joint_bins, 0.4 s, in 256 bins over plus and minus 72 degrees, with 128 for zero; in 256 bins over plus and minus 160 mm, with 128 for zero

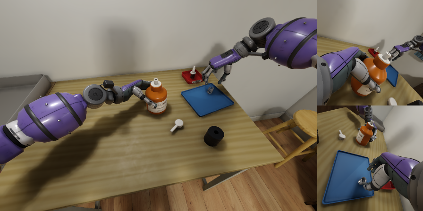R joints 117 63 -88 64 125 -75 -75, 556 -376 71, 0 0 -100, 34 94 0, 43, tips 15 18 125, 24 76 126, 6 76 125, -10 40 66. L joints 93 31 -78 88 116 -23 21, 536 -103 68, -36 -84 -40, -92 40 -1, 79, tips 16 6 125, 22 -87 126, 5 -88 126, -12 -87 122. Torso joints 353. Base. Head -15 48. Camera 183 -20 410, 64 -17 -74, -26 -97 0

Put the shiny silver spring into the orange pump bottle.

127 128 128 128 128 128 128 114 128 128 128 128 128 128 128 128 128 128 128 128 128 128 128 128 128 128 128 170 128 128 128 128 128 128 128 128 128 128 128 128 128 128 128 128 128 128
